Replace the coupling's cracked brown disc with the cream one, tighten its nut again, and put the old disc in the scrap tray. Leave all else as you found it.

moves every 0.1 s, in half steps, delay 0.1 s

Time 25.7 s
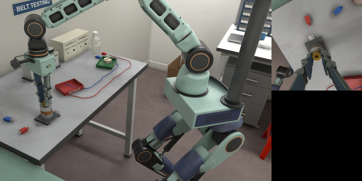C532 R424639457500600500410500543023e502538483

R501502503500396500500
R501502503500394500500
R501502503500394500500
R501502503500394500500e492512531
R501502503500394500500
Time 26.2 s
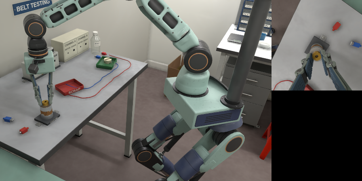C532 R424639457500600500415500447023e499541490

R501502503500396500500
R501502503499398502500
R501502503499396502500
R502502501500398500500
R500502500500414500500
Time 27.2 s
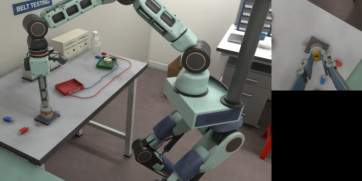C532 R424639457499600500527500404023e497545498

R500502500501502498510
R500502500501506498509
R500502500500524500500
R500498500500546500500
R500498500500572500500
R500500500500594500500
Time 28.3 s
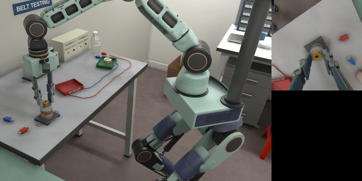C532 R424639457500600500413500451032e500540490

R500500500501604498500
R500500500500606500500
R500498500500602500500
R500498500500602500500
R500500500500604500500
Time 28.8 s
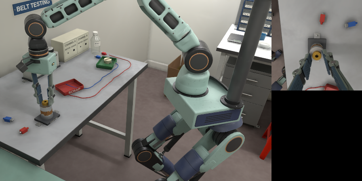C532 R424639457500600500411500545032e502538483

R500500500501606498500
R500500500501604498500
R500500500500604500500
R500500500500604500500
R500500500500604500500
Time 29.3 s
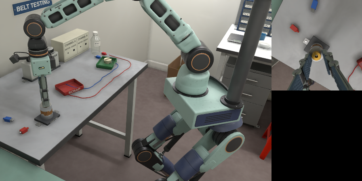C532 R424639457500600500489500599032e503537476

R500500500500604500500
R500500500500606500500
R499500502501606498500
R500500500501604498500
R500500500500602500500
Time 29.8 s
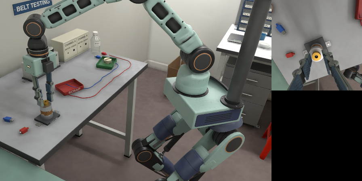C532 R424639457500600500577500564032e505537469

R500500500500604500500
R500500500500604500500
R500500500500604500500e505502480
R500500500500604500500
R500500500500602500500
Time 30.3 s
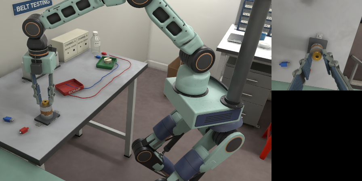C532 R424639457500600500596500471032e506538462

R501500498500604500500
R502500501500604500500
R500500500500602500500
R500500500500588500500
R500500500500572500486
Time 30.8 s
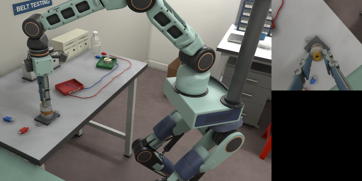C532 R424639457500600500539500408032e507540455

R500500500500542500500
R500500500500516500500
hold
hold
R499500502500498500494
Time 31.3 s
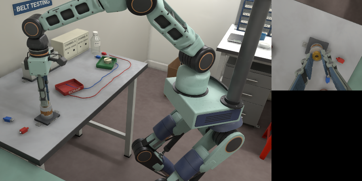C532 R424639456500600500513500401023e507540454

hold
hold
R499500502502474501500
R499500502502446501500
R499500502500422500500
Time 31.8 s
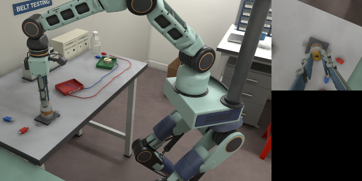C532 R424639456500600500533500406023e507540455

R499500502500404500500
R499500502502396501500
R499500502502394501500
R499500502500394500500
R499500502500396500500
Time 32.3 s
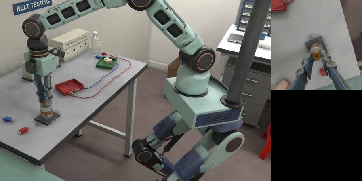C532 R424639457500600500596500472023e506538462

R499500502500396500500
R499500502500396500500
R499500502500396500500
R502500501500396500500
R502502501500396500500
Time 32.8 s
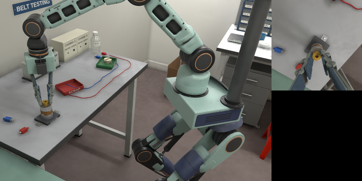C532 R424639457500600500576500565023e505537469

R502502501500394500500
R501502503500394500500
R501502503500396500500
R501502503500396500500
R501502503500396500500
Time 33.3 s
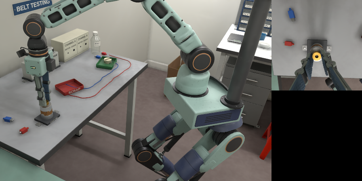C532 R424639457500600500497500600023e503537476

R501502503500396500500
R501502503500398500500e492504531
R501502503500396500500
R501502503500396500500
R501502503500396500500
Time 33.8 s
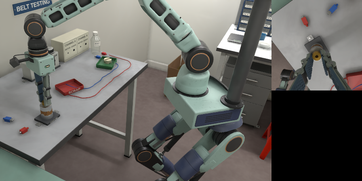C532 R424639457500600500414500551023e501538483

R501502503500398500500
R501502503500396500500
R501502503500394500500
R501502503500394500500
R501502503500396500500
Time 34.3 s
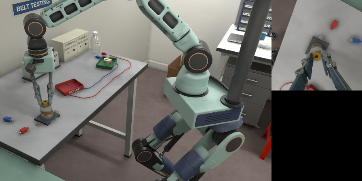C532 R424639457500600500410500457023e499540490

R501502503499394502500
R501502503499396502500
R502502501500396500500
R502502501500398500500
R502502501500414500500
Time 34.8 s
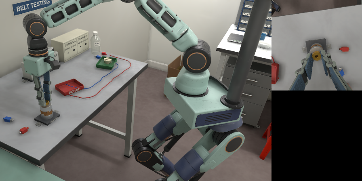C532 R424639457500600500486500401023e498543496

R502502501500432500500e492516523
R502502501500464500500
hold
hold
R500502500501500498510
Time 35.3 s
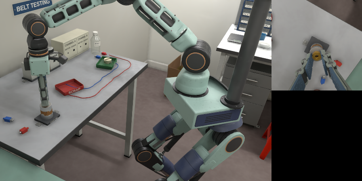C532 R424639457499600500527500404023e497545499

R500502500501506498509
R500500500500524500500
R501500498500546500500
R501500498500572500500
R500500500500594500500
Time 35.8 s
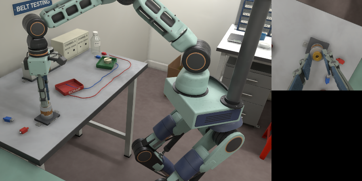C532 R424639457500600500502500400032e497544497

R500498500500602500500
R500500500500604500500
R500500500500604500500
R500500500501604498500
R500498500501604498500
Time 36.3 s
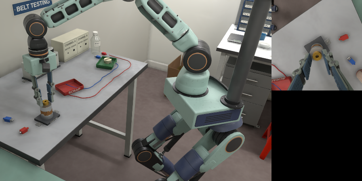C532 R424639457500600500413500450032e500540490

R500500500500604500500
R500500500500602500500
R500500500500604500500
R500500500501606498500
R500500500501602498500
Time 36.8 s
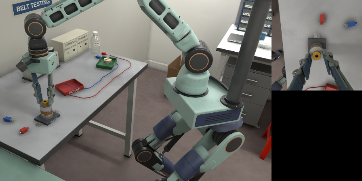C532 R424639457500600500411500545032e502538483

R500500500500604500500
R500498500502604501500
R500498500501604498500
R500500500500604500500
R500502500500606500500e504496482
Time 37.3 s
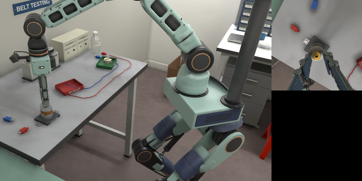C532 R424639457500600500479500598032e503537475

R501500498500604500500
R499502502500602500500
R500500500500602500500
R500498500500602500500
R500500500500604500500
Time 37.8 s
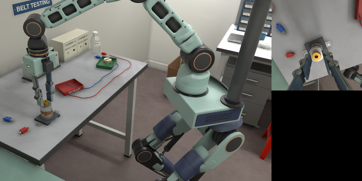C532 R424639457500600500570500571032e505536469

R500500500500604500500
R500500500500602500500
R500500500500604500500
R502500501500606500500
R500500500500604500500
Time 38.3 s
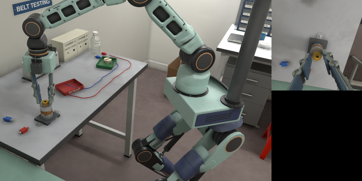C532 R424639457500600500596500471032e506537462

R500500500500604500500
R500500500500604500500
R500500500500602500500
R500500500500588500500
R500500500500572500486
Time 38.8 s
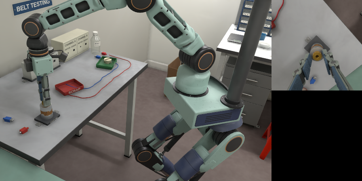C532 R424639457500600500539500408032e507540455

R500500500500542500500
R500500500500516500500
hold
hold
hold
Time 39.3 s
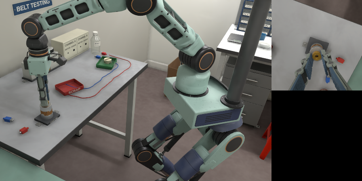C532 R424639456500600500513500401024e507540453

R499500502500498500494
hold
hold
R499500502500474500500
R499500502500446500500
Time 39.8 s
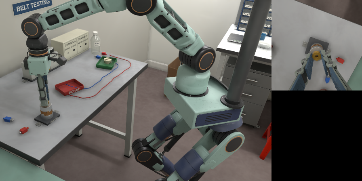C532 R424639456500600500521500402024e507540454

R499500502500422500500
R499500502502404501500
R499500502500396500500
R499500502500396500500
R499500502500396500500
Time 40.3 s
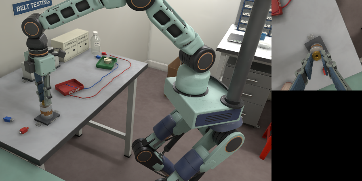C532 R424639457500600500593500463024e506538460

R499500502500396500500
R499500502500394500500
R499500502500394500500
R501500503500396500500
R501500503500398500500
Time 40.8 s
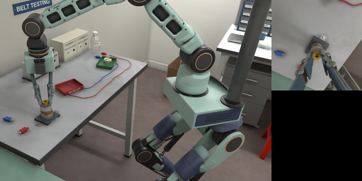C532 R424639457500600500582500557024e505537467

R501500503500398500500
R501500503500394500500e495500534
R501502503500396500500
R501502503500396500500
R501502503500396500500
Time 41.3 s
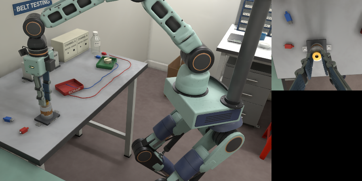C532 R424639457500600500507500600024e504537475

R501502503500394500500
R501502503500396500500
R501502503500394500500
R501502503500394500500
R501502503500394500500
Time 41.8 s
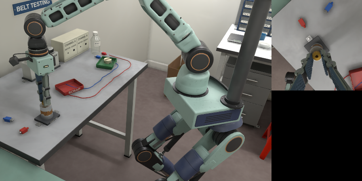C532 R424638457500600500420500560024e502538482

R501502503500396500500
R501502503500396500500
R501502503500396500500
R501502503500396500500
R501502503500396500500
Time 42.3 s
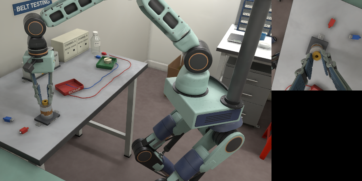C532 R424638457500600500410500457024e500540488

R501500503500394500500
R501500503499396502500
R501498503499396502500
R502498501500396500500
R500498500500398500500
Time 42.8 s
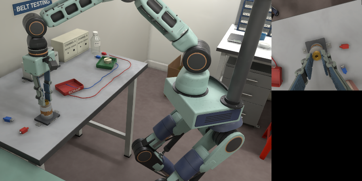C532 R424638457500600500477500403024e498543495

R500496500500412500500
R499496502500436500500e497510522
R501496503498464499500
hold
R500496500500498500500
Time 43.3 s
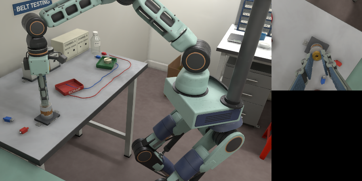C532 R424638457500600500528500404024e497545499

hold
R500500500
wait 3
R500498500500502500510
R500496500500506500508
R500496500500524500500
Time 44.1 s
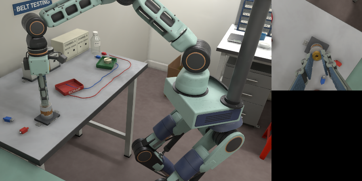C532 R424638457500600500526500403029e497545499

R502500501500546500500
R502502501500572500500
R500500500500592500500
R501500498501602498500
R500500500501600498500
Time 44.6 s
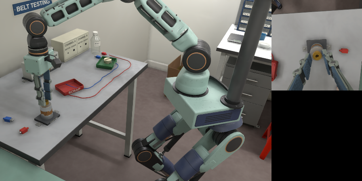C532 R424638457500600500457500410032e499542494

R500502500502604501500
R500500500502604501500
R500500500500602500500
R497500501500602500500
R500500500501602498500
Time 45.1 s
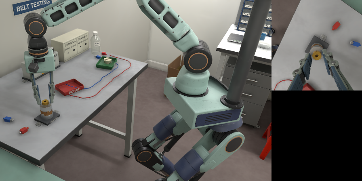C532 R424638457500600500401500486032e501539487

R501500498501602498500
R500502500500602500500
R500500500500602500500
R500500500500604500500
R500500500500600500500e504498482
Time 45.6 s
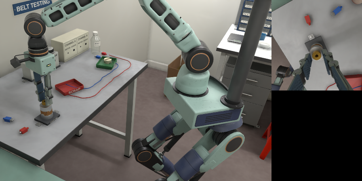C532 R424638457500600500433500574032e503537480

R500502500501588498500
R499502502501570498487
R500500500500542500500
hold
hold
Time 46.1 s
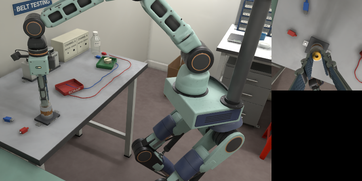C532 R424639457500600500480500598024e503537477

R499500502500500500500
R499500502500500500494
hold
R499500502500496500500
R499500502500474500500
R501500503500448500500
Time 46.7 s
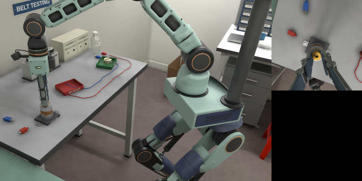C532 R424639457500600500476500597024e503537477

R501500503500422500500
R501500503500404500500
R501500503500398500500
R501500503500398500500
R501500503500396500500
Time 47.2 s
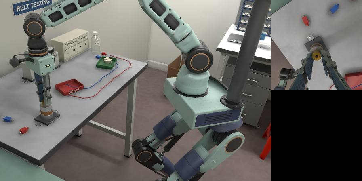C532 R424639457500600500414500550024e501538483

R501500503499394502500
R502500501499396502500
R502500501500396500500
R500500500500394500500
R500498500500396500500
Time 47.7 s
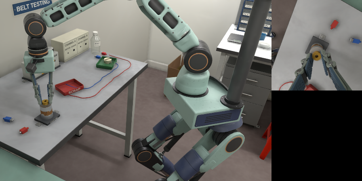C532 R424638457500600500416500446024e500540490

R500498500499398502500
R500498500499396502500
R502498501500396500500
R500498500500400500500e492514529
R500498500500416500500
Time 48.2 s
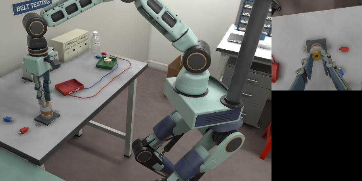C532 R424638457500600501487501401024e498543496

R500496500498434499500
R501498498498464499500
hold
hold
R500500500500500500500
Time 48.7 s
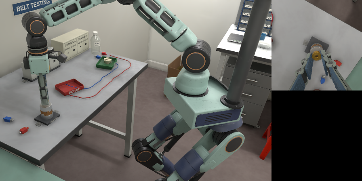C532 R424638457500600500527500404024e497545499

hold
R500498500
R499490502
R499482504500502500500
R494480511500508500500
R489482521500514500500
R482488534500522500500
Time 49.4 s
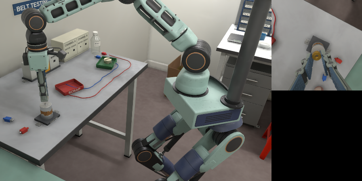C532 R423634460500600500522500402024e498544499

R477492543500528500500
R474498546500532500500
R473500550502534501500
R476506547502536501500
R478512541500536500500
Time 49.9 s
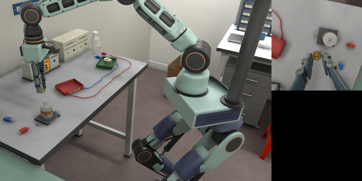C532 R416633472500600500491500400024e496546501

R482520534500534500500
R486526529502534501500
R489532520502534501500
R491540514500534500500
R494546511500532500500
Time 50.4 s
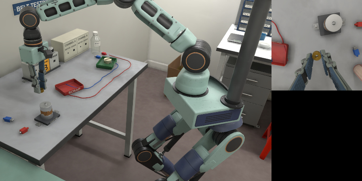C532 R412641479501600500459500409024e494550502

R497546508499532502500
R499544502500528500500
R500538500500522500500
R498528499502516501500
R500516500502510501500
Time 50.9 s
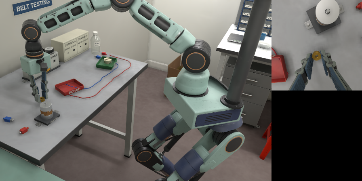C532 R412652480500600500439500421024e491554501

R500506500500506500500
hold
hold
R500502500
R500506500
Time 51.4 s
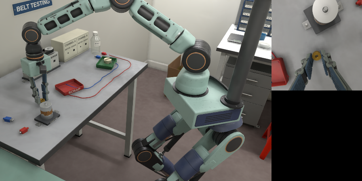C532 R412653480500600500437500423024e491554501

R500508500
R502510501
R502510501
R500510500
R500508500
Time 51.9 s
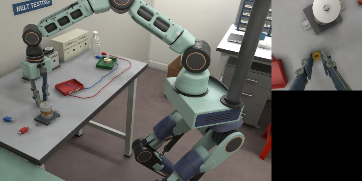C532 R412656480500600500437500423024e491555501

R500510500
R500500500
hold
hold
hold
hold
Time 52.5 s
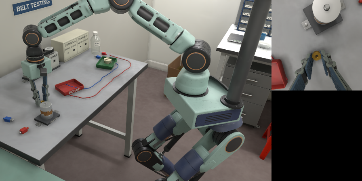C532 R412656480500600500437500423024e491555501

hold
R500500500500500500510
hold
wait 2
R500496500
R500488500500504500500
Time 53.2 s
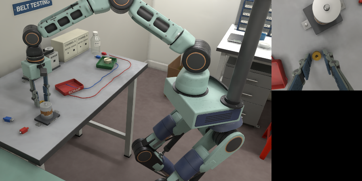C532 R412656480500600500437500423034e491555501

R500472500500512500500
R500456500500518500500
R501442498500524500500
R502430494500530500500
R507432485500532500523
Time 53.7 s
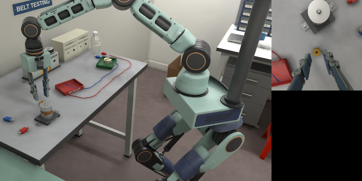C532 R412645480500600500425500434034e494549499

R513444473500534500500
R520462458501534498500
R530480443501534498500
R534494436500534500500
R538502433498534499500
